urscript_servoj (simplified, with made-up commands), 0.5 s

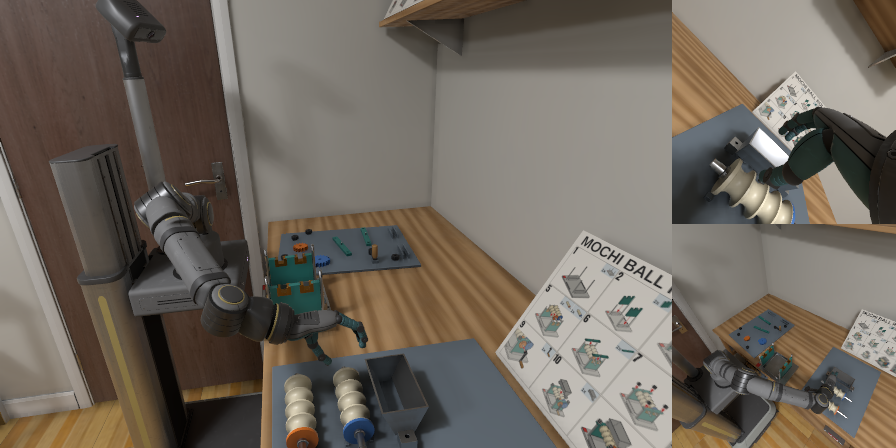R joints 91 61 36 60 41 53 -100, 400 -490 937, 47 1 -88, 88 1 47, 55, tips 13 6 105, 20 73 106, 6 73 106. Torso joints 522. Base. Camera 338 -1043 1391, 10 93 -37, 99 -13 -5
servoj([1.5897, 1.0679, 0.6265, 1.0539, 0.7158, 0.9300, -1.7419])
rq_move(82)
set_thumb([0.013, 0.006, 0.105])
set_index([0.020, 0.073, 0.106])
set_middle([0.006, 0.073, 0.106])
set_torso([0.522])
set_base([0.000, 0.000, 0.0000])

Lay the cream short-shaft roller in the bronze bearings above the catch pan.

servoj([1.5906, 1.0661, 0.6274, 1.0571, 0.7165, 0.9289, -1.7425])
rq_move(81)
set_base([-0.008, -0.044, 0.0000])
